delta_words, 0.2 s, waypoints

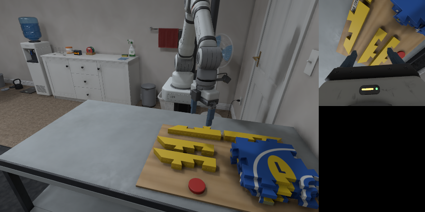R 163 338 584, -1 100 0, 39 0 -92, 92. Base. Camera 502, 0 45 89, 100 0 0

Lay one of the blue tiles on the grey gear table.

R right 51 down 12 near 42 cw 8 B500500500
